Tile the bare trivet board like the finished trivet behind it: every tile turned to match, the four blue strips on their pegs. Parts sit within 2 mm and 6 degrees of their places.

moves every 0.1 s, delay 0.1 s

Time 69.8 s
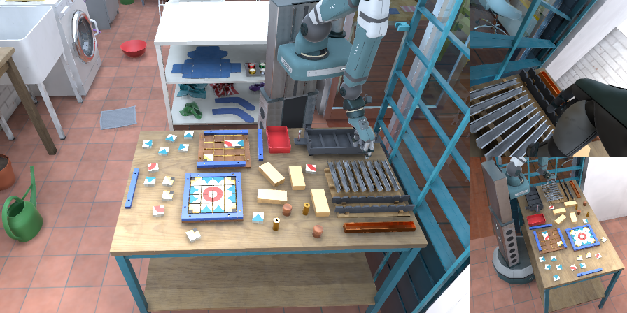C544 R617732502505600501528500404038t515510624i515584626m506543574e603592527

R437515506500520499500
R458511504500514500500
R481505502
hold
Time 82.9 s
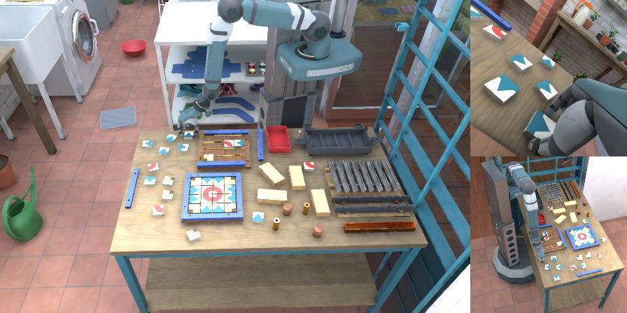C544 R449764563500599490400500500026t515518625i515573625m507544574e499627575

R501500500500501500500t500504500i500496500
R501500500498502500500t500502500i500499500
R501500501493509501500t500505499i501495499m500500499
R501501503487517502500t500506499i501494499m500500497
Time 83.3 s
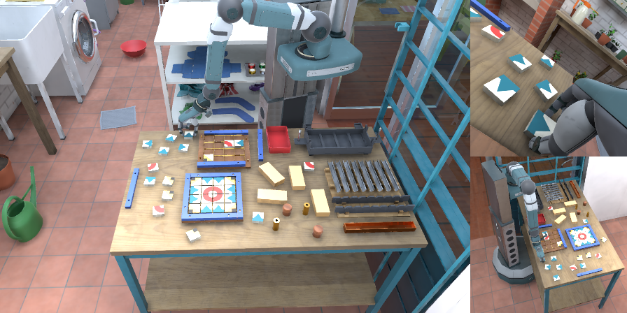C544 R449764563499599485400500506024t515519625i515571625m507544574e499627576

R501501503483522503500t500508499i501492499
R502501503480524505500m500500497
R503502503479523507500t501507499m500500497
R503502504479521509500m500500497
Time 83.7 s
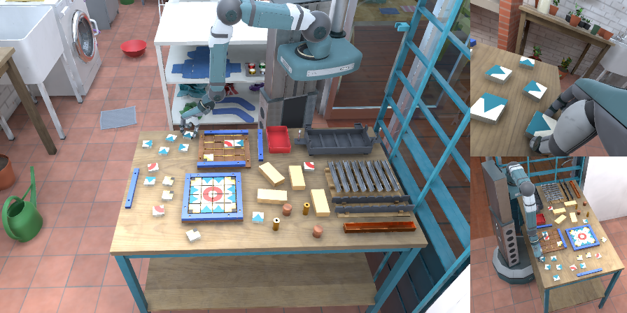C544 R449764563484591461408500538022t515520624i515571626m507544570e498631577

R504503503480519511500m500500497
R504503502482515511500
R502502501489509507500m500500497
R501498500496503503500
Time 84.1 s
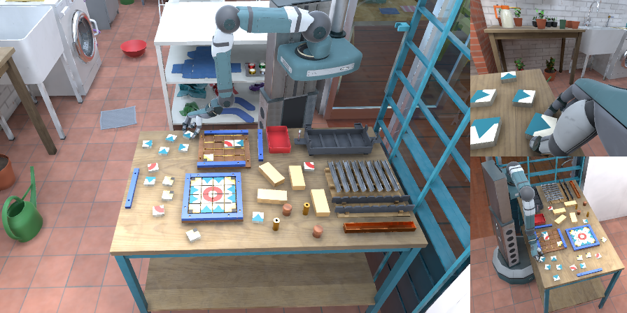C544 R450764564463576446418500557022t515520624i515571626m507544566e496639578

R502487497500499501500
R507476491502497501500
R518473478504492502500
R529476466506487503500
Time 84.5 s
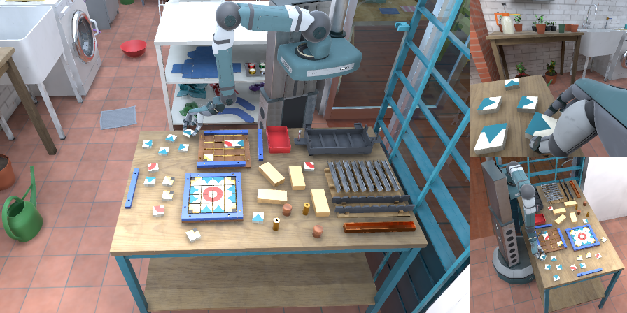C544 R453756560464576446415497553023t515520624i515571626m507544565e498631575

R534482458508483503500
R536488455508482504500
R537493453507481505500
R538496453507481505500
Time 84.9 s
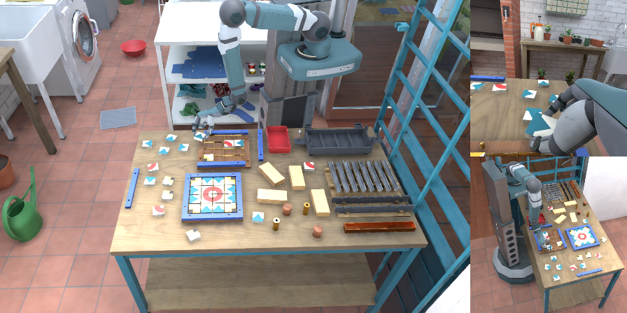C544 R467751545472580447406488532023t515520624i515571626m507544565e501626566

R537499453507481505500
R535502455506481505500
R529508464505485504500
R521511474503489503500
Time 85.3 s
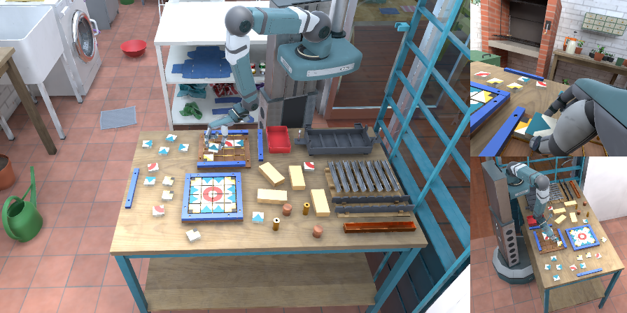C544 R483752526481584449402479502023t515520624i515571626m507544565e507629548

R511508486501494501500
hold
R501500499
hold
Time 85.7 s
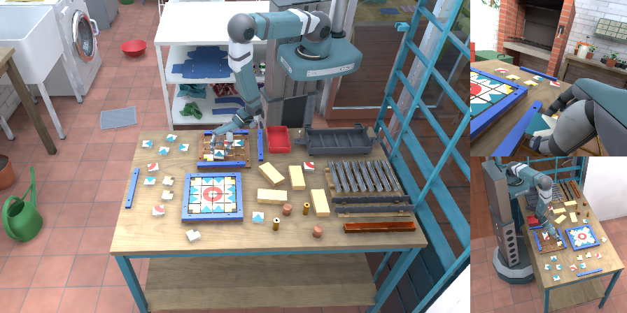C544 R486754522482584449403478497023t515520624i515571626m507544565e509631544

hold
R500502500499501500500
R500504501497501501500
R500506501
R500507500
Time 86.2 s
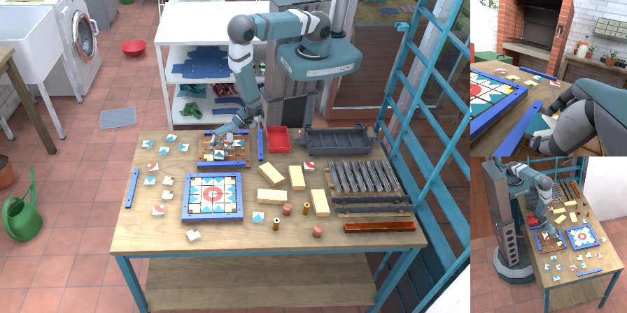C544 R486755522481583447403477498023t515520624i515571626m507544565e508634544

R500507500
R500507500500500500500
R500504501
R500501500
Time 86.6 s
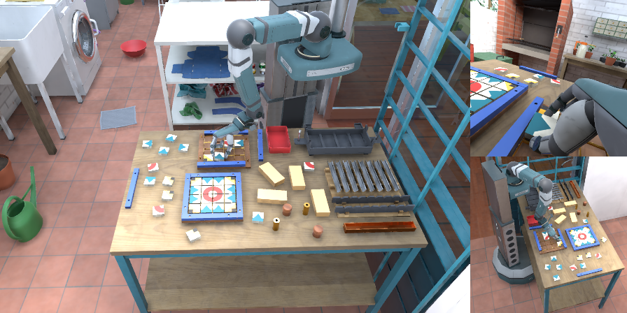C544 R486758522481583447403477498023t515520624i515571626m507544565e508637544

hold
R500500500
Rt501505499i500495499
Rt500502500i500498500
R500501500t500499500i500501500
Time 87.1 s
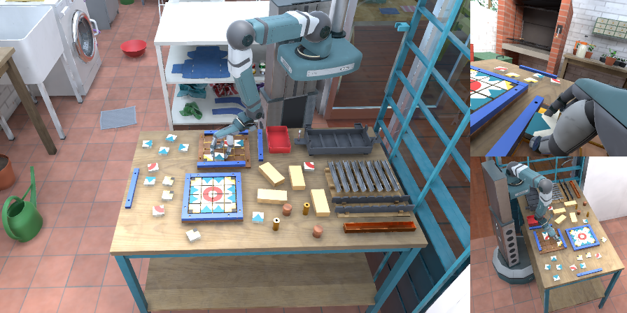C544 R486758522481583447403477499023t515520624i515571626m507544565e508637544

Rt500497500i501503500
R500499500t500495500i500505500
R500494500t500489500i500513500m500499504
R498489499t500493500i500510500m500500506
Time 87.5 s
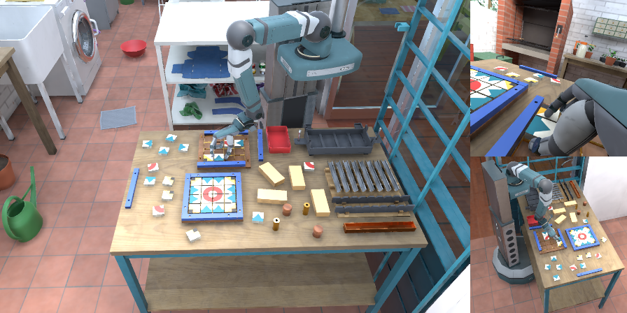C544 R486758522481583447403477499029t515516625i515575626m507544565e508636544

R487485493498501498500m500500506
R474485485497503496500m499500505
R457490476495504495500m499500504
R445496470494506494500
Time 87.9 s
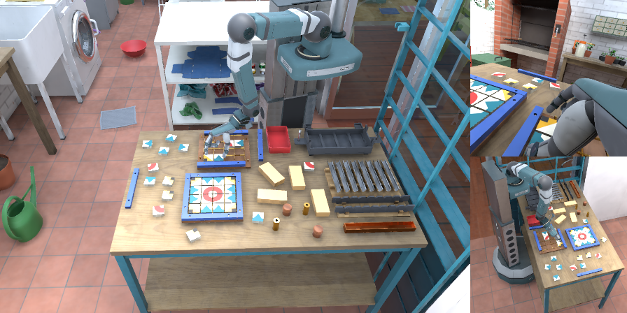C544 R478752517482582445402480502039t515510624i515584626m506543572e509629545

R441500468494507492500
R440502467493507492500
R440506468494507493500
R443510470494506494500
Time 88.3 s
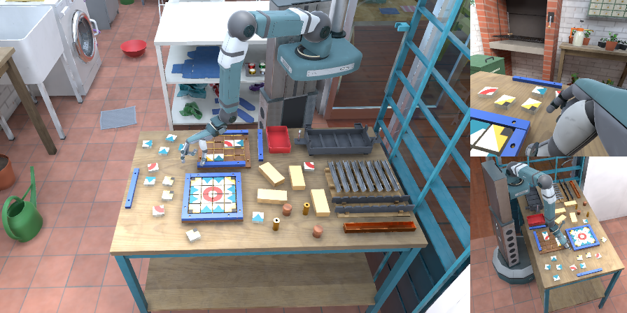C544 R454753503486578439401492513039t515510624i515584626m506544574e508632545

R453514476495505495500
R467516484497504496500
R482511493498502498500
R494505500499501500500
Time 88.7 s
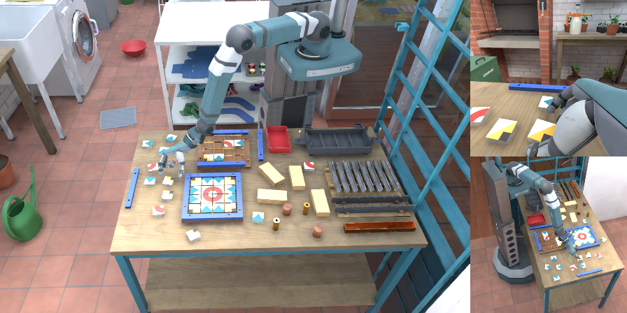C544 R437758492487575435402500519039t515510624i515584626m506544574e507643544

hold
hold
R500500500
R500500500
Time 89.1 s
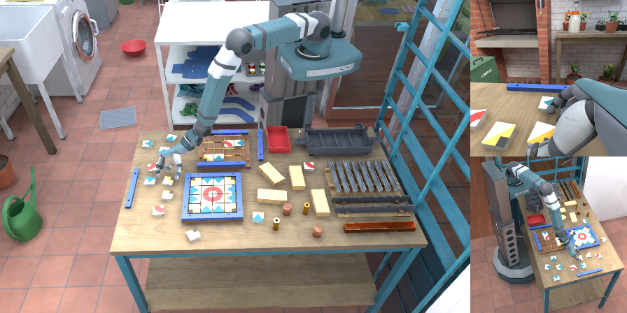C544 R436759493487575435402500520039t515510624i515584626m506544574e507644544

R500503500t500505500i500496500
R500508500
R500511500i500496500
R500511500t500504500i500495500
R500508500i500495500
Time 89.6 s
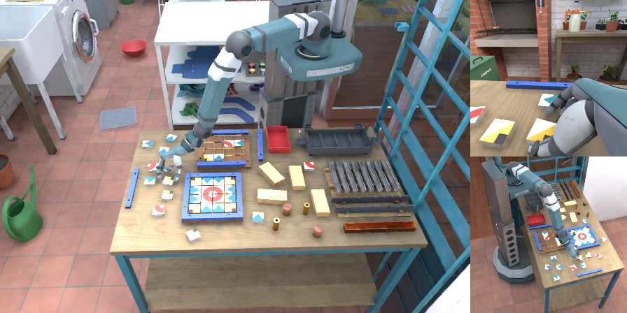C544 R436762493487575435402500520033t515514625i515580626m506544574e507647544

R500505500t500503500i500494500
R500503500t500504500i500494500
Rt500504500i499494500
Rt500504500i499493500
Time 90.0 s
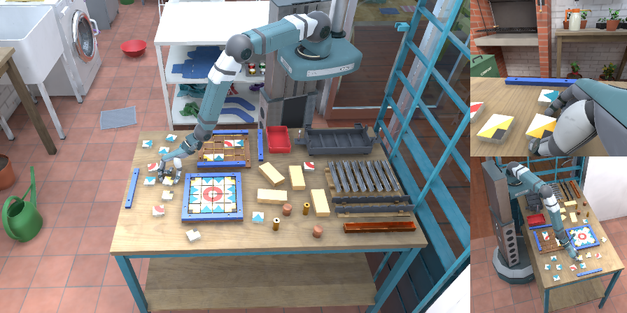C544 R436764492487575435402500520025t515518625i516573626m506544574e507649544

Rt500501500i500498500
R500499499507496499500t500504499i501494498m500500499
R499498498518488498500t500507499i501493498m501500497
R498498496525481498500
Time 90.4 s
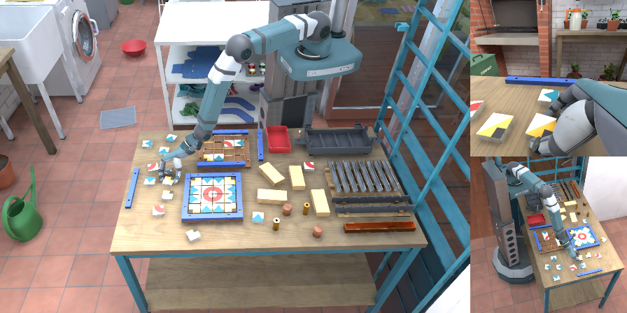C544 R436764492490579440401500515023t515519624i515570625m506544574e507647544

R498497495528476499500t500509499i500493499m500500497
R498498495527473501500m500500497
R499498496525471504500t500508499m500500497
R500499496523471506500
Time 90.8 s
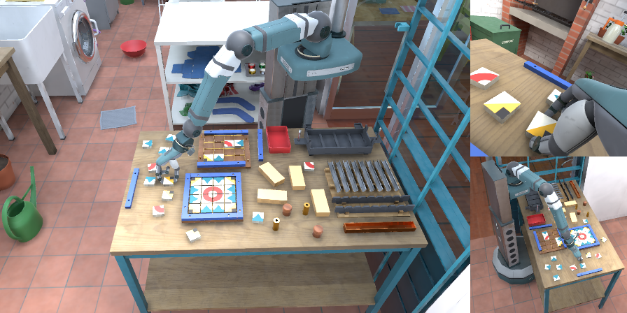C544 R436764492505596474402499479022t515520625i515570626m506544569e508645543

R501500496520472507500t500507499m500500497
R502500497514478506500
R501500498507489504500
R503491502i502492499m500501498
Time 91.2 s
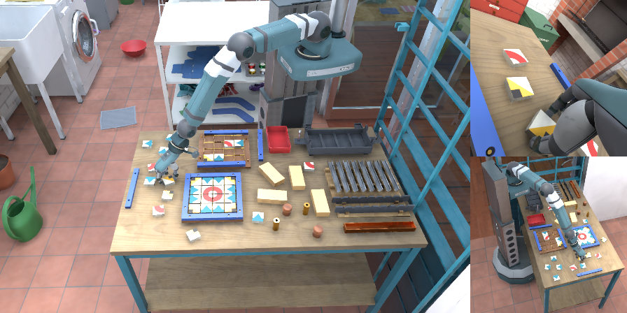C544 R436764492501600499414500448022t515520625i515570626m507544567e508646542

R508478507500501499500
R518470517499504498500
R533473530498506497500
R544479540497508496500
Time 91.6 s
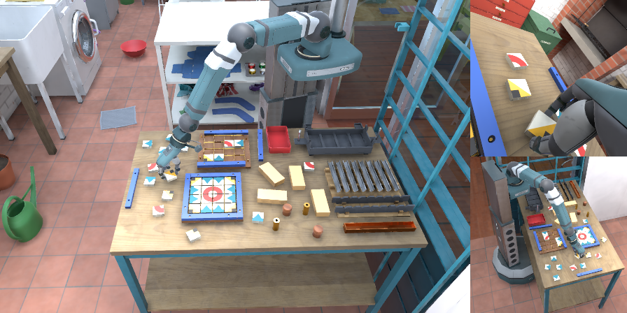C544 R440757495501600500415500448023t515520625i516570626m507545565e509635542

R549485544497509496500
R550490545497509496500
R549493546498510495500
R550496546498510495500
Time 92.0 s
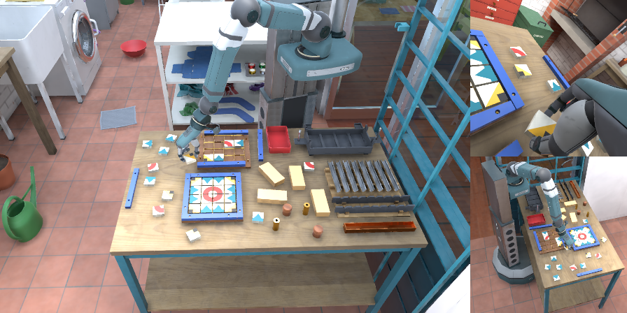C544 R462750515505600495408503460023t515520625i516570626m507545565e512613549

R550498546497511495500
R550500546497512496500
R550501546497512496500
R549503546498512496500
